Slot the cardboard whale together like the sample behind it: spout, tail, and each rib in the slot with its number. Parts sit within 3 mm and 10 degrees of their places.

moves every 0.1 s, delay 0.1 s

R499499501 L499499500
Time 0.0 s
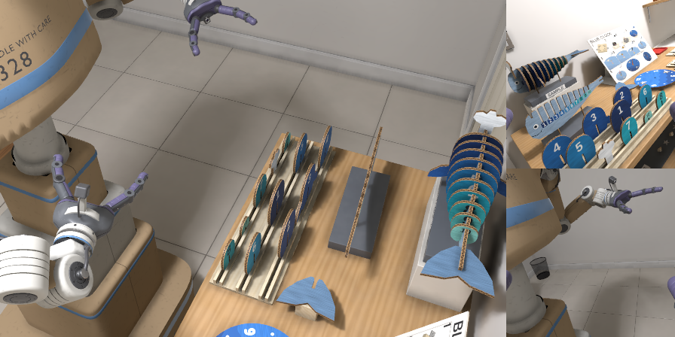C547 R430673416503507600597524496126t500426646i500574647e370648350 L479674522549507413415525454126t500575646i500426647e394688587

L499498499
L499497496501502497500
L498494490502505494500
L497491482503508490500
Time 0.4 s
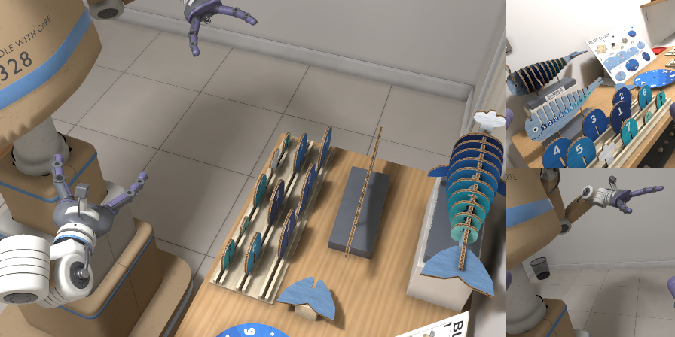C547 R430674416503507600597524496126t500426646i500574647e370648350 L479673520546506411414529458126t500575646i500426647e396688588

L496488475505511486500
L494486470506514481500e532496504
L490485466507517477500e537493505
L487486465509518474500e541490505
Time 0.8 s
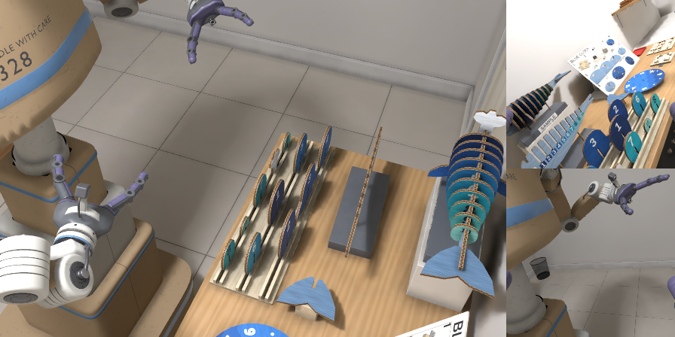C547 R430674416503507600597524496126t500426646i500574647e370648350 L476668507529505404419554478126t500575646i500426647e409687589

L484488464510520470500e546485505
L481491466511522466500e548479506
L480496472512522464500e547473506
L480502479513523462500e546467507
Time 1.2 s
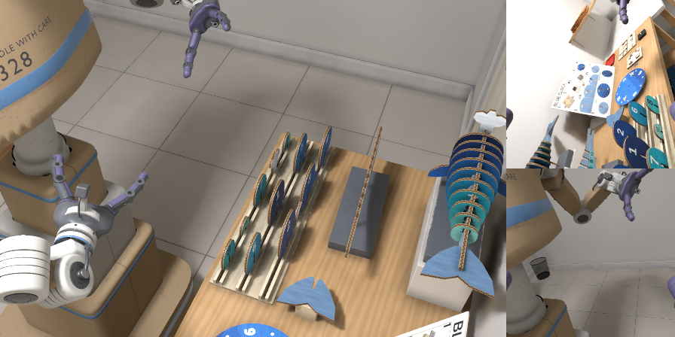C547 R430674416503507600597524496126t500426646i500574647e370648350 L469665492503515401452587511126t500575646i500426647e428679592

L482509487514523461500e543460509
L487515498515523460500e538454511
L494519509515522461500e530450512
L501521520516521463500e522448513
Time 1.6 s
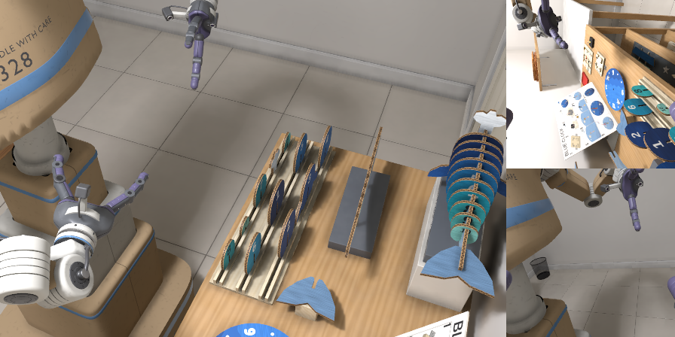C547 R430674416503507600597524496126t500426646i500574647e369648350 L463672490487540409514591538126t500575646i500426647e443660597

L508522531516520464500e513448514
L514521541516518466500e503449516
L517519550516516469500e493451518
L518516556515513473500e484458519
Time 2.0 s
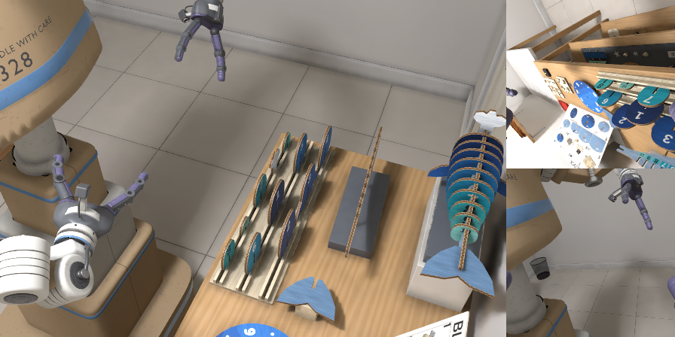C547 R430674416503507600597524496126t500426646i500574647e369648350 L469682507491567426564560547126t500575646i500426647e444638605

L517512560513511475500e477466519
L513509559511510479500e473474517
L509508559510508482500e469480516
L505506554508507484500e467491516
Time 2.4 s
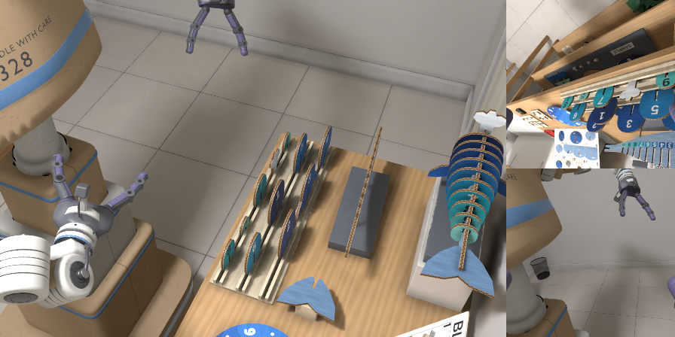C547 R430674416503507600597524496126t500426646i500574647e369648350 L475687533505579439585528544126t500575646i500426647e431624613

L499506549505506486500e465498513
L495507542503504489500e466501511
L492508535502503490500e467505510
L490508528501504491500e471509507
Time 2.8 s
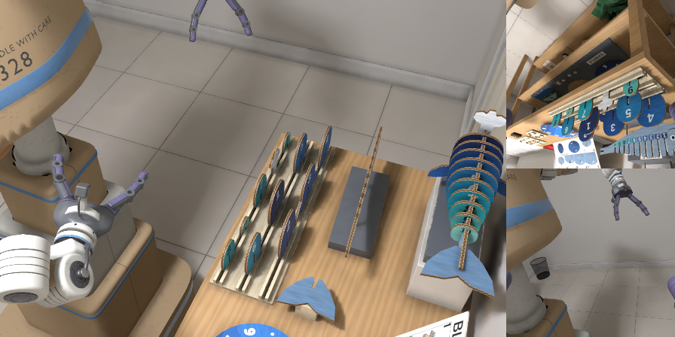C547 R430674416503507600597524496126t500426646i500574647e370648350 L474691552516580442592510539126t500575646i500426647e414625618

L490508520499503493500e476509503
L490508515499502495500e480510503
L491506510499502495500e483511502
L493504506499502496500e489507502
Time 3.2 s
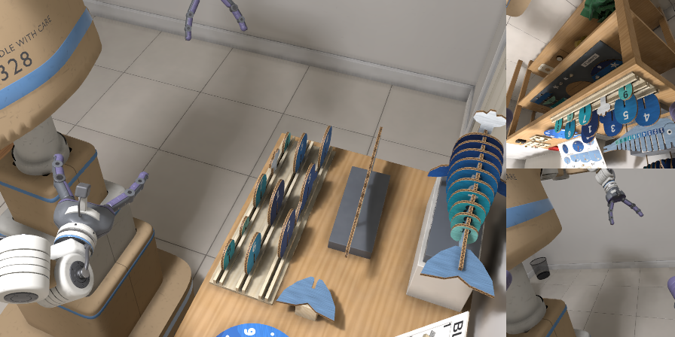C547 R430674416503507600597524496126t500426646i500574647e370648350 L471694559521578441594502535126t500575646i500426647e404629619

L495502503499501498500e494504500
L497500501
hold
hold
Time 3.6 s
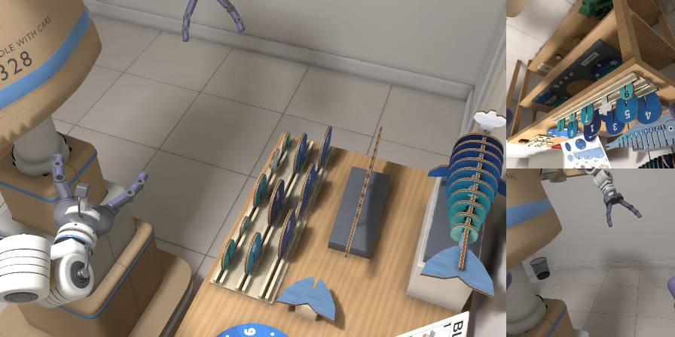C547 R430674416503507600597524496126t500426646i500574647e370648350 L469695560522577440594500534126t500575646i500426647e402630619

hold
hold
hold
L498497500
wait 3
R499499499499499497500t500512500i500488500 Lt500488500i500512500
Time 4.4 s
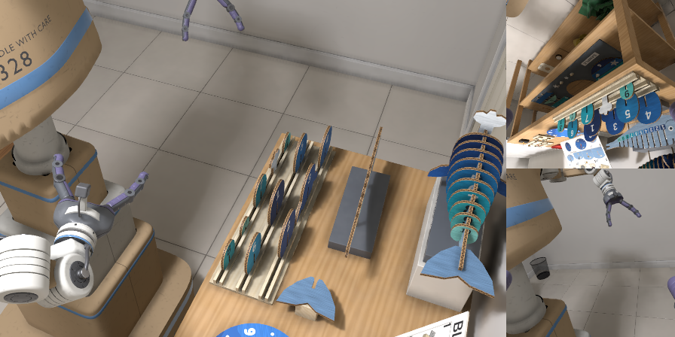C547 R430674416503507600597524496126t500426646i500574647e370648350 L469695560522577440594500534126t500575646i500426647e402630619

R499500497497497495500
R500502497494495492500t500511500i500489500 Lt500489500i500511500
R502502497492493488500t500507499i500490499 Lt500493499i500510499
R502503497492492486500t500506500i500489500 Lt500494500i500511500
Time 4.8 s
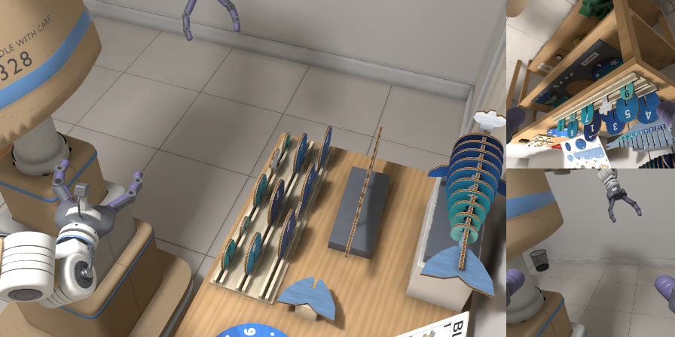C547 R430675415499513599599515500107t500438646i500561647e375642351 L469695560522577440594500534107t500562646i500438647e402630619

R502503497491492486500t500506500i500489500 Lt500494500i500511500
R502503497490492486500t500506500i500489500 Lt500494500i500511500
R502503497491492486500t500507500i500489500 Lt500493500i500505500
R502503497491492485500t500507500i500489500 Lt500493500i500505500
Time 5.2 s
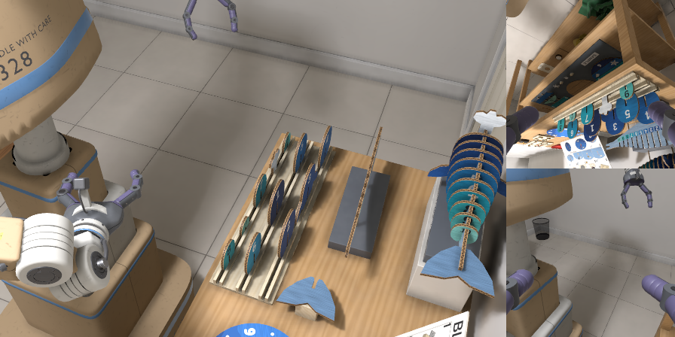C547 R432677413491526596599494511086t500446646i500548647e382633353 L469695560522577440594500534086t500554646i500451647e402630619

R502503496491492486500t500508500i500495500 Li500501500
R502503497490492486500t500508500i500495500 Lt500496500i500514499
R502503497490492486500t500508500 Lt500499500i500501500
R501503497491492486500t500503500i500499500 Lt500498500
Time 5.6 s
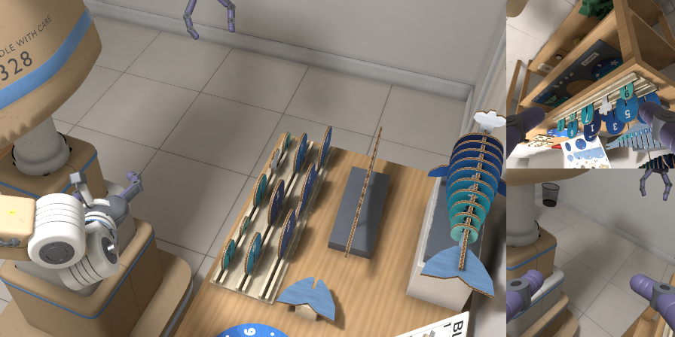C547 R433679412487541590594475524069t500455646i500540647e385625355 L469695560522577440594500534073t500548646i500458646e402630619

R501503497491492485500t500506500i500486498 Lt500498500
R501503497491492485500t500504500i500499500
R501504497491492486500t500511498i500485497
R501504497491492486500t500501500i500505501
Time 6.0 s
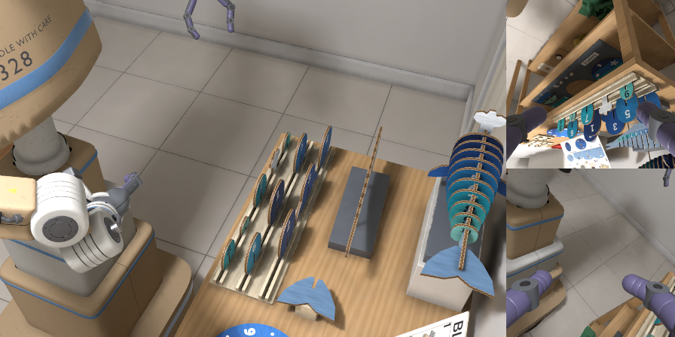C547 R434681411487554583583460539056t500461646i500533646e386620356 L469695560522577440594500534075t500546646i500455647e402630619

R501503497490492486500
R502503497490492485500
R501504497491492486500
R501504497491492486500e497488501
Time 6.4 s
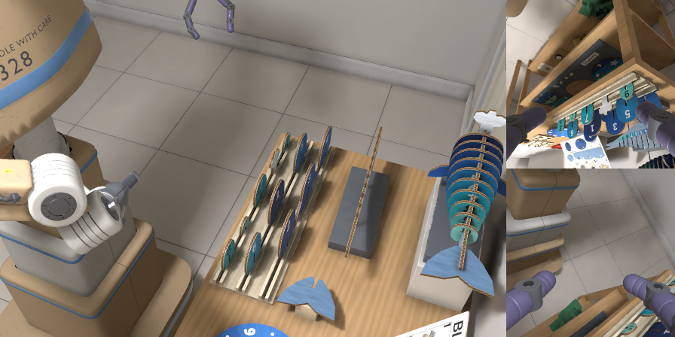C547 R436684409491568573567450554058t500462646i500537647e385616356 L469695560521577440594500534075t500546646i500455647e402630619

R501503496491492486500
R501503496491492486500
R501504497491492486500
R501504497491492485500
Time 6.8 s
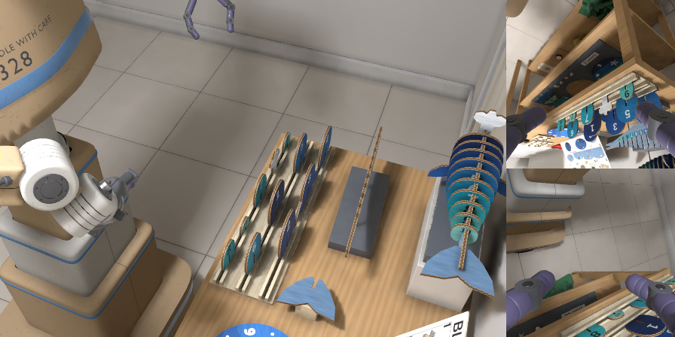C547 R437686408498578563549446568059t500462646i500537647e383612356 L469695560521577440594500534075t500546646i500455647e402630619

R500504497491492485500
R500503497491492485500
R501504496491492486500
R501504496491492486500
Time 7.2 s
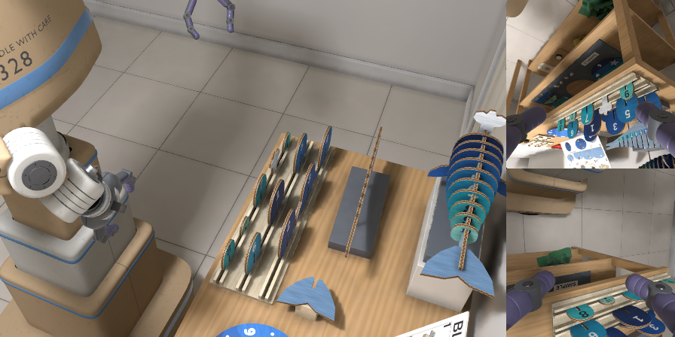C547 R438688406509584553528447580059t500462646i500537647e379610354 L469695560521577440594500534075t500546646i500455647e402630619

R501504497491492486500
R501504497491492485500
R500504497491492485500
R500504497491492486500e492498497
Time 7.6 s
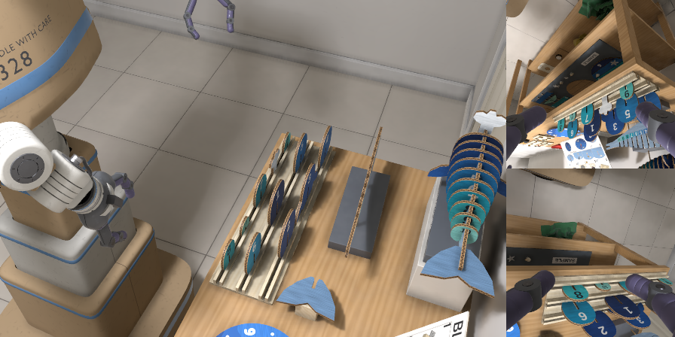C547 R440691405521587544507454589059t500462646i500537647e375610352 L469695560521577440594500534075t500546646i500455647e402630619

R500505496491492486500e492498497
R501505496491492485500
R501505497491493485500
R500505497491493486500
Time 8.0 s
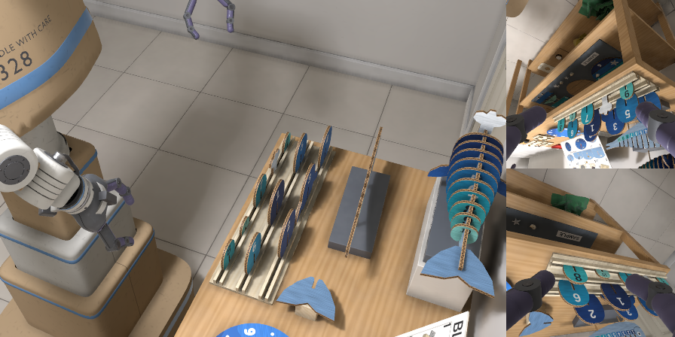C547 R441693403536586536487467593059t500462646i500537647e372611351 L469695560521577440594500534075t500546646i500455647e402630619

R500504496491492486500
R500505496491492485500
R500505496491492486500e488519493
R501505496491493487500
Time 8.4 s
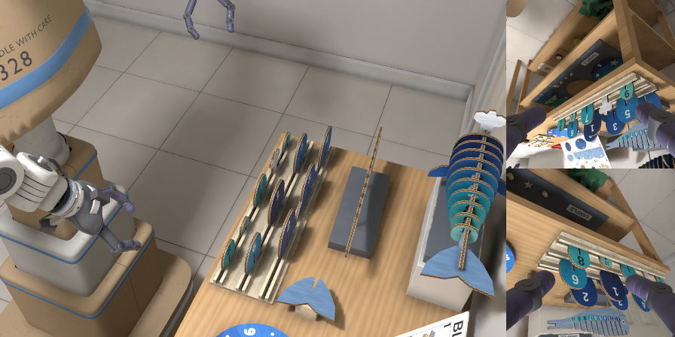C547 R442696402550581530471483594059t500462646i500537647e368616348 L469695560521577440594500534075t500546646i500455647e402630619

R501504496492493487500
R500503497494495490500
R499502498496496493500
hold
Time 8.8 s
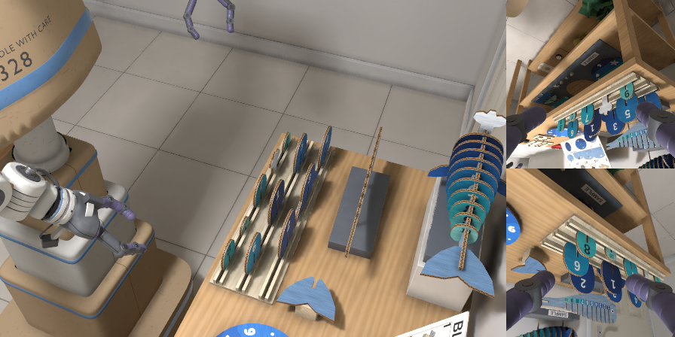C547 R443698401560575527461499592059t500462646i500537647e364622346 L469695560522577440594500534075t500546646i500455647e402630619

hold
hold
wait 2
R498498500
hold
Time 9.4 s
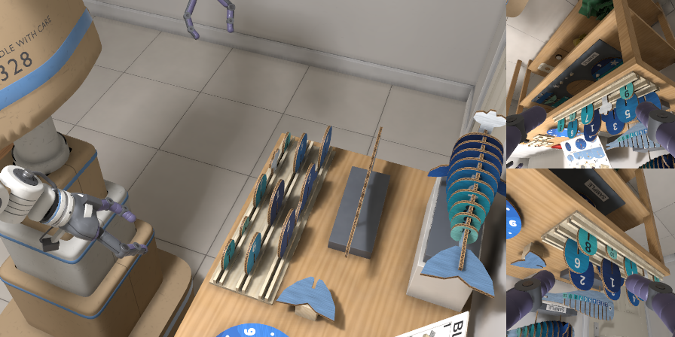C547 R443698401561575527460500591059t500462646i500537647e363622346 L469695560521577440594500534075t500546646i500455647e402630619

hold
hold
B502499500
B509497500
B519495499
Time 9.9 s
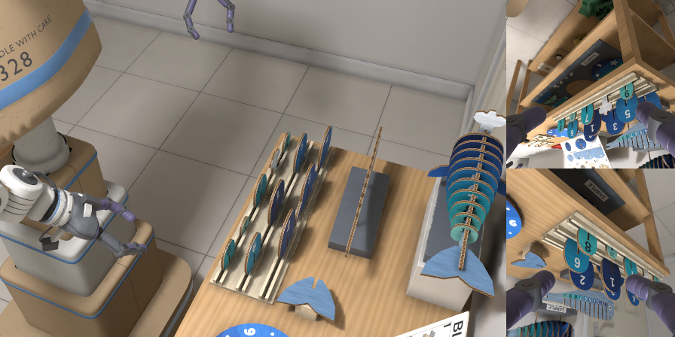C547 R443697400561575527460500591059t500462646i500537647e364622345 L470695560522577440594500534075t500546646i500455647e404630618

B528493498
B536490498
B541488498
B545487498
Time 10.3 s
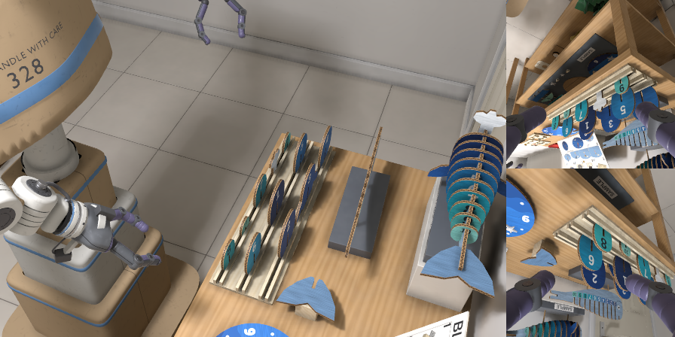C547 R453697392561575527460500592059t500462646i500537647e375622336 L481695551521577439594500534075t500546646i500455647e416630609

B545487497
B545488497
B540489498
B533491499
